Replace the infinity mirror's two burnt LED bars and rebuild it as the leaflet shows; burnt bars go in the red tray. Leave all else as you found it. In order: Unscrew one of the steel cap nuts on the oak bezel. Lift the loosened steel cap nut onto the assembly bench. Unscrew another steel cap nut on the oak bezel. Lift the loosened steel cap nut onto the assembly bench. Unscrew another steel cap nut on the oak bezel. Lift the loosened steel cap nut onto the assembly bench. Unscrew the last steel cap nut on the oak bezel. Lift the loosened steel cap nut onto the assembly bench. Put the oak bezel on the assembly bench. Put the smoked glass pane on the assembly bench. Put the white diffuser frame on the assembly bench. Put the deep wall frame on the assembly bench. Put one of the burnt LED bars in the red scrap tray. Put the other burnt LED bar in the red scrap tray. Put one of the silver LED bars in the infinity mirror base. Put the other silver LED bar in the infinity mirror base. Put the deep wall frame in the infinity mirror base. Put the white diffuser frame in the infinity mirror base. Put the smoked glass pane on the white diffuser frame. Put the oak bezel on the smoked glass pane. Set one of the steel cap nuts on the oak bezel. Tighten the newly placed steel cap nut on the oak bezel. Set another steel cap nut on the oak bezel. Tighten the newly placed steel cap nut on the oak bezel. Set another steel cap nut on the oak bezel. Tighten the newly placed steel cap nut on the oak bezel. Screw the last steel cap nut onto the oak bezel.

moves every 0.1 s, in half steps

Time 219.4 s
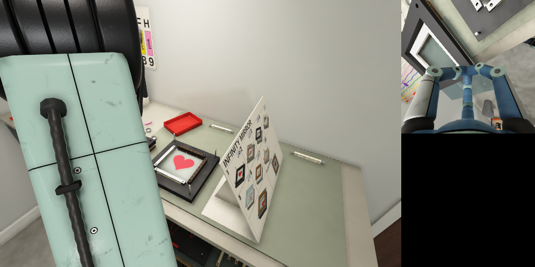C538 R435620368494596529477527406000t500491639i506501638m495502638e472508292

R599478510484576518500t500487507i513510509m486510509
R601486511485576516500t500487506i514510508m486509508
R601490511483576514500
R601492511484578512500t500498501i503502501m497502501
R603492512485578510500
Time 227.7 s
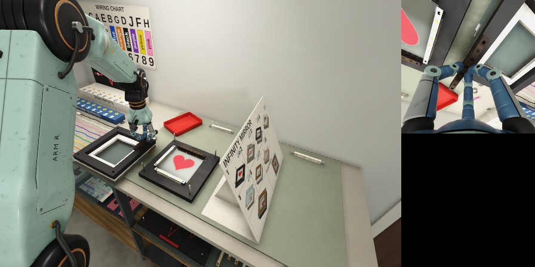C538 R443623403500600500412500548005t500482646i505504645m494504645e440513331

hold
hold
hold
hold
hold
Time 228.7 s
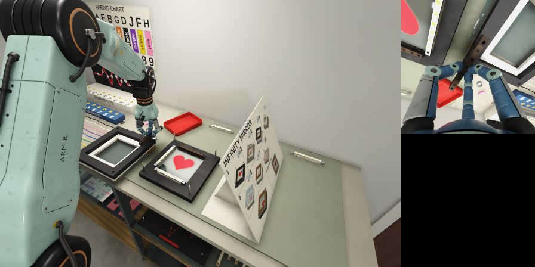C538 R449622412496600504415494552005t500482646i505504645m494504645e442516334

R545494580511512512500
R548492585513514512500
R547492587513514512500
R547494587513514514500t500516492i485488488
R547496587513514514500
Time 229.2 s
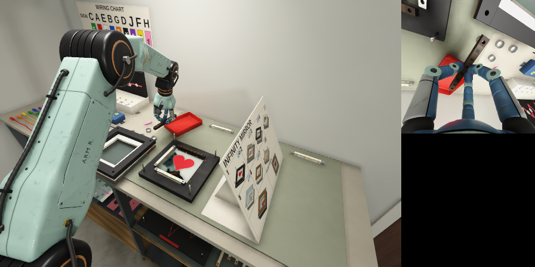C538 R461620436485598515424479561005t500482646i505504646m494504645e451528346

R547498589513514512500
R547504589513514512500
R547512587513516514500
R539532572512514516500
R531548557511512514500
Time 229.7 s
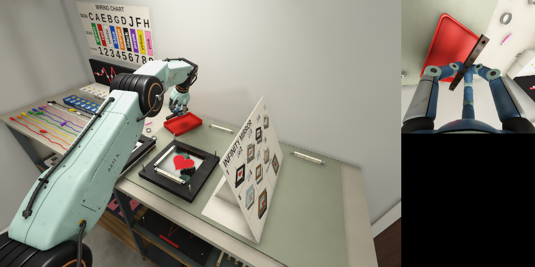C538 R473624458475593527436463567005t500482646i505504646m494504645e462554358

R519552535508508509500
R508544515505504504500
R501526504504502501500
hold
hold
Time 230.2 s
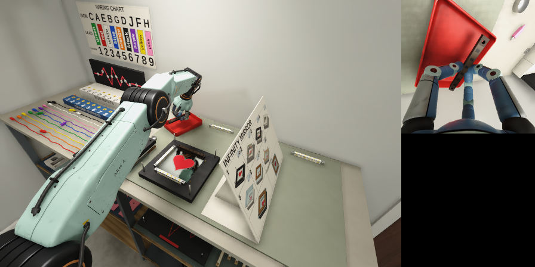C538 R474632461474591531439460568005t500482646i505504646m494504645e465564360

hold
R503510503
R505522504
R505532504
R501534502
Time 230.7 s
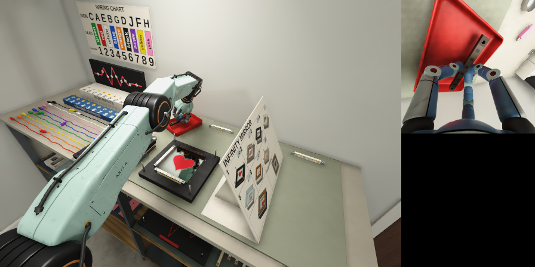C538 R475637462474591531439460568005t500482646i505504646m494504645e465567361

R500530500
R500520500
hold
hold
R500500500
hold
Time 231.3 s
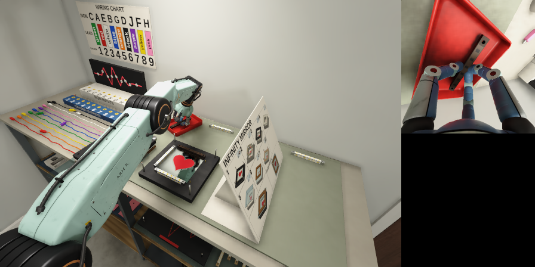C538 R475641462474591531439460568005t500482646i505504646m494504645e465570361

R500500500499502502500t500513494i488491492m513492491
Rt500504498i496497497m504497497
Rt500499500i501500500m499500500
Rt500497500i503501500m497501500
Rt500496500i504502500m496502500
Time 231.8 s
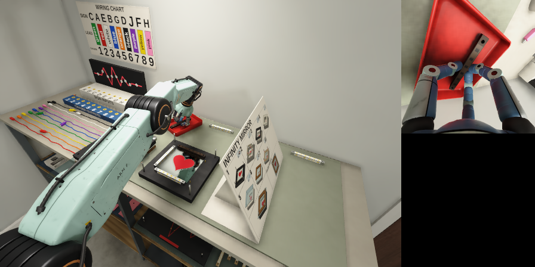C538 R475640462473591531440459569011t500479646i507505646m492505645e466570361

Rt500495500i511506500m491505501
Rt500494500m491505501
Ri508504501
Rt500495501
R500496500t500498501i502500500
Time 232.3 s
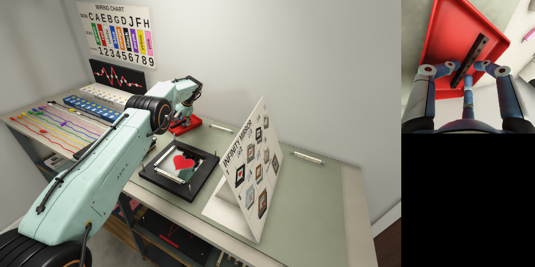C538 R475640462473591531440459569028t500474646i518511647m483511646e466570361

R500478500500502500500t500503500i495497498m505497498
R501458498498504499500t500511497i488493494m512493494
R502438494494510500500t500516494i482489490m518489490
R505432485489518501500t500500501i506503502m494503502
R512436460483532501500
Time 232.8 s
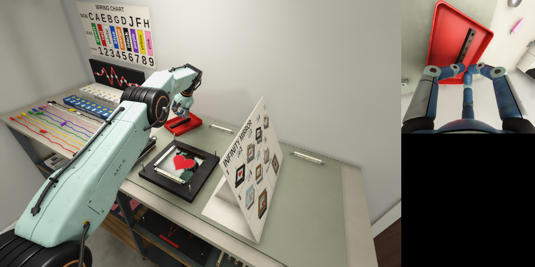C538 R476627459476593528448463577011t500483644i511506643m490506643e465563360

R518444432479542502500
R523456415477544501500
R525470407477546500500m498501501
R528480406478548498500
R528484406478546498500
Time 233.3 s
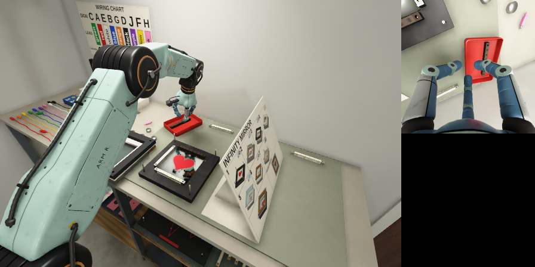C538 R483618435486597518487480597027t500478646i519511646m481511646e462535348

R528486404480546496500
R528490404481548494500
R526496404481550494500
R527506408481548494500
R526524418483546493500
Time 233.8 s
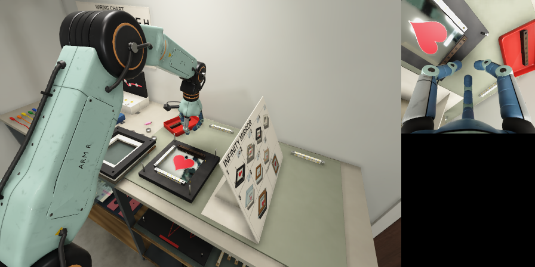C538 R491617409495600506531496595027t500478646i519511646m481511646e460520336

R519540435486540492500
R511544462490528493500
R505538485493518496500
R501522496
hold
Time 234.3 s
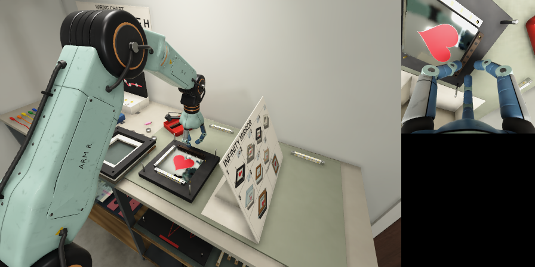C538 R493626402500600500548500588027t500478646i519511646m481511646e460520335

R500500500
hold
R499504502
R500516500
R498528499
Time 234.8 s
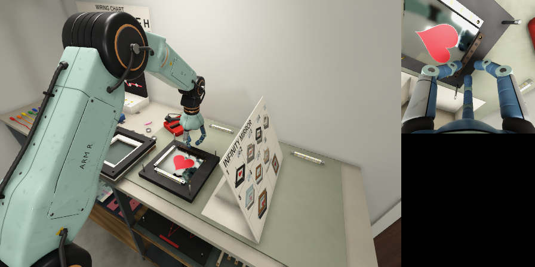C538 R493628402500600500548500588027t500478646i519511646m481511646e461521336

R498536499
R500538500
R500538500
R500530500
R500516500
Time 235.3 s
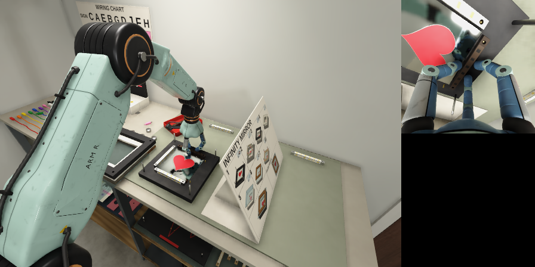C538 R493637402500600500548500588027t500478646i519511646m481511646e462524339

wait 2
Rt500501500i499499500m502499500
Rt500504500i496498500m504498500
Rm504498500
Rt500504500i496498500m504498500
Rt500504500i496498500m504498500
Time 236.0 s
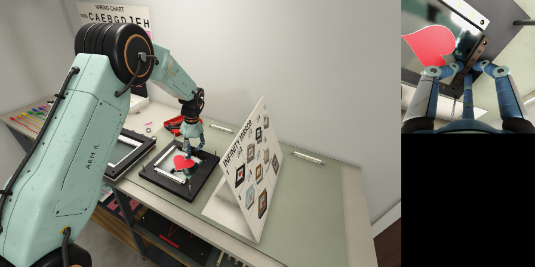C538 R493637402500600500548500588020t500482646i515509646m485509647e462525339

Rt500504500i496498500m504497500
Rt500499500i496497500m502498500
Ri495497500m500500499
Ri495496500
Ri495496499m499500500
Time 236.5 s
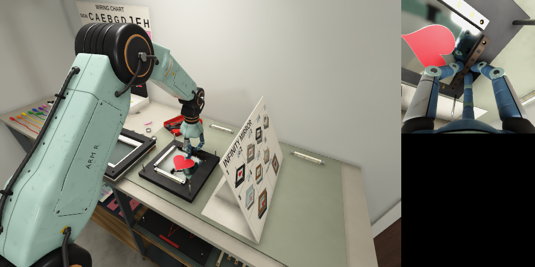C538 R493637402500600500548500588015t500481646i511507648m487508646e462525339

Ri494496499
Rt500502499i496497497m502499499
Rt500508497i489492493m510494495
Rt500514494i484488488m517490490
Rt500516492i482487486m517490489
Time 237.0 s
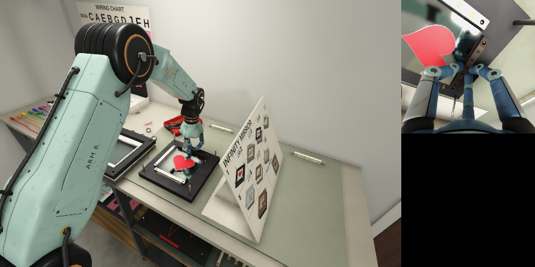C538 R493637402500600500548500588007t500482646i505506646m492506644e462525339

R500494500t500517492m513491491
R500484500m511491492
R500474500t500516492i485487488m514491490
R499470502
R501476502
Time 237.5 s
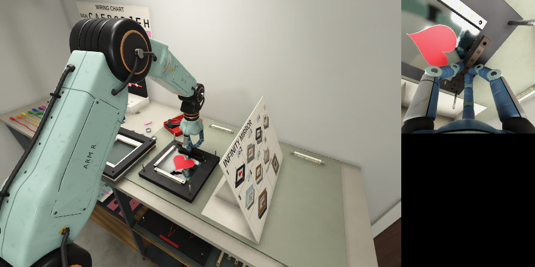C538 R493633402500600500548500588006t500483646i504506645m493506644e461523338

hold
hold
R499482504502516501500
R497460512502534501500
R491450537504556501500
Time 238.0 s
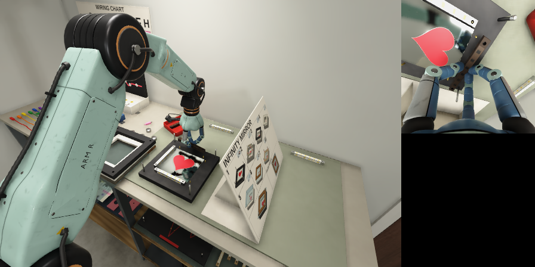C538 R492627403500600501559500581006t500483646i504506645m493506644e461521336

R485452566506576502500
R481466586505586504500i486486489
R479478598507592504500
R478490604507592504500
R478496604507592506500
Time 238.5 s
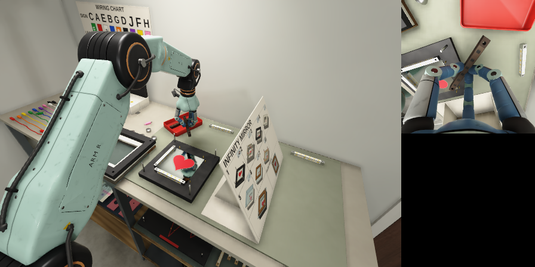C538 R487619426499600506599500516006t500483646i505506645m493506644e460531345

R476506603508594509500
R479514600508592509500
R481534586507590511500
R486554569505584510500
R492558541504558507500
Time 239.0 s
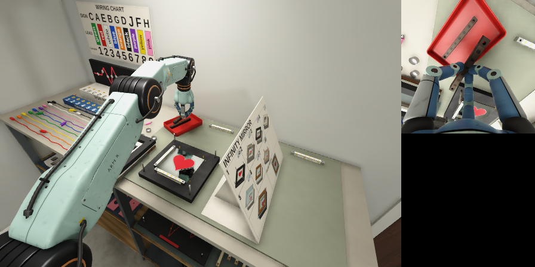C538 R482625451497599512577510437006t500483646i505505645m493506644e461559360

R497550518503530503500
R501526504504512501500
R500510500t500517492i487485489
hold
hold
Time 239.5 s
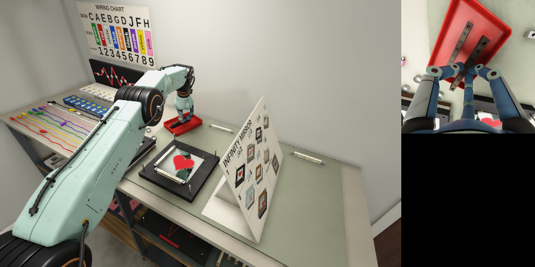C538 R481632453497599514567512427006t500483646i505505646m493506644e461563361

Rt500515492i483488487
hold
R502498501
hold
hold
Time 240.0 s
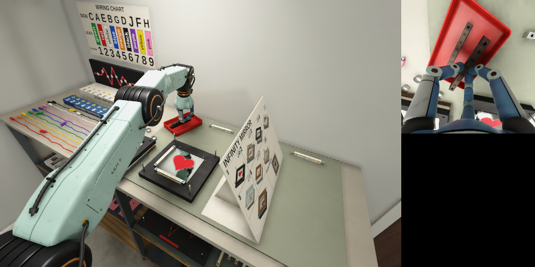C538 R481632453497599514567512427006t500483646i504506645m493506644e461563361

hold
R498514499
R496528501
R498536501500498500500
R500538500
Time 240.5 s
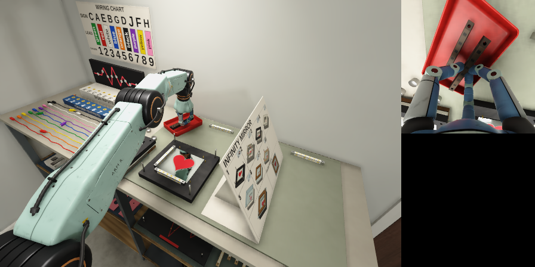C538 R481638453497599514568512428006t500483646i504506645m493506644e461565361

R500532500
R500522500
hold
R500502500
hold
hold
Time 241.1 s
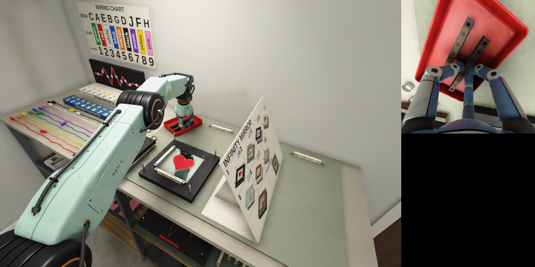C538 R481642453497599514568512428006t500483646i504506645m493506644e461567362

Rt500508497i491493494m507495496
R500500500500498500500t500501500i499500500m501500500
Rt500498500i502501500m498501500
Rt500496500i504502500m497502500
Rt500493499i511505499m493503500
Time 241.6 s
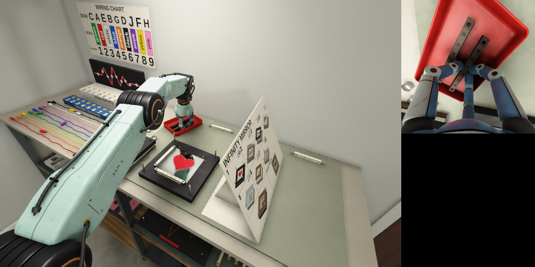C538 R481642453497599514569512428011t500480647i506507646m491507644e461567362

Rt500493499i512505500m491504501
Rt500497500i510503501m492503502
R500494500t500503501
R500476500
R502458501501494498500
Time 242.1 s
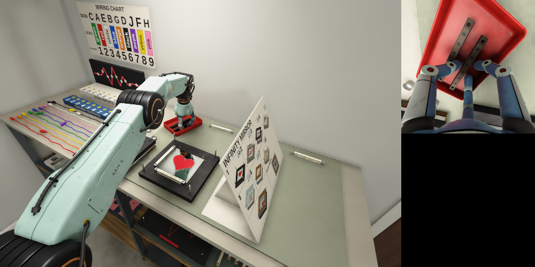C538 R481640453497599514569512428027t500477647i518511646m482511646e461566362

R508444500502478494500
R523444499505460489500
R551462496507438483500
R574482495506422479500m499500501
R585496496505416476500
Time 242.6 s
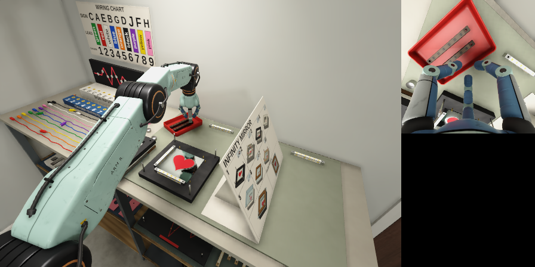C538 R491628453502598518594505466027t500478647i519511646m482511646e464559359

R584498498505414474500
R582500497504414472500
R585502496503414470500
R585502496501414469500
R584504498499416466500
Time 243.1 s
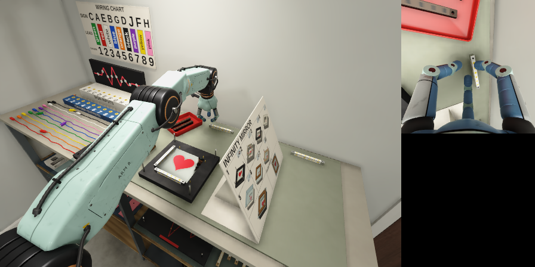C538 R514628452510596527587479544028t500478647i519511646m481511647e473562356

R581512501499418466500
R572520504499426468500
R547530503497446476500
R522532504498466485500
R508520502500484492500
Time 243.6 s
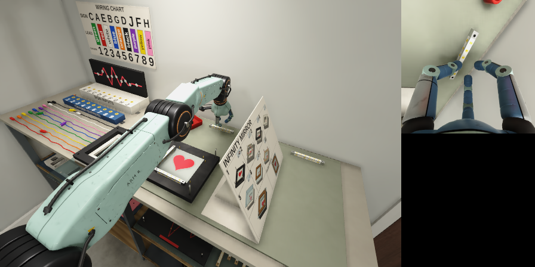C538 R530634453516593533542463583028t500478647i519511646m481511647e480571355

hold
hold
hold
R499514502
R501528502
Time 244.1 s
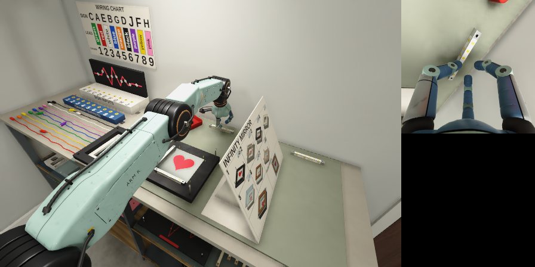C538 R530636453516593534540462584028t500478647i519511646m481511647e480570355

R501534502
R500532500
R498520499
hold
hold
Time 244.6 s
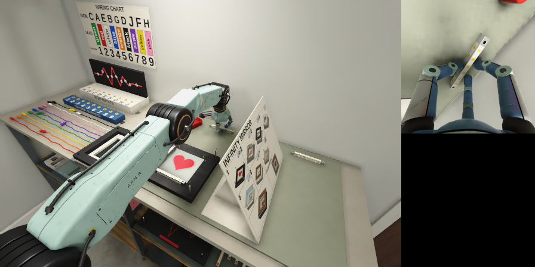C538 R530642453516593534540462583027t500480646i519511646m481511647e480573356

Rt500498500
Rt500499500i500499500m501499499
Rt500503499i496497498m506497498
Rt500507498i492495496m510495496
Rt500508497i490494495m511494495
hold
Rt500506498i494496498
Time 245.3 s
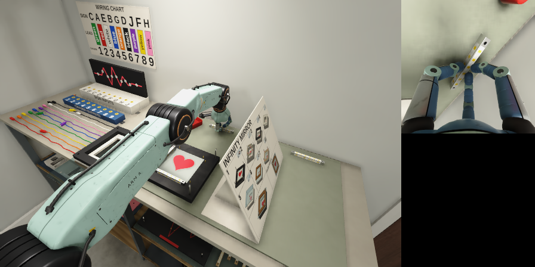C538 R530642453516593534540462583012t500483645i511507643m491507643e480573356

R499500498
R492502483493500502500t500506498
R486504469488500505500t500503499i502499501m498499501
R482506461485500508500m499498501
R481506459485500508500i503497501m499499501
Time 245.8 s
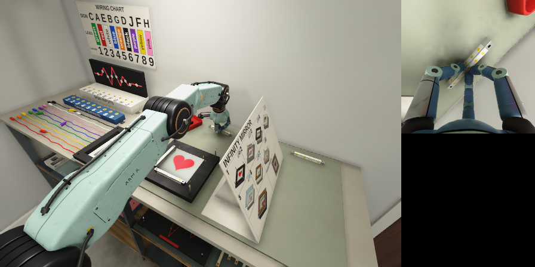C538 R528642448513595528541469586009t500485645i507509643m492507643e479567355

R481506459485500508500t500501500i504498502m497499502
R479508458485500508500i505498502m496500502
R479508458483500508500t500500501i506499502m495500502
R479508458483500508500t500499500i507498502m496501502
R481510459485500508500t500499501i507498503m497501502
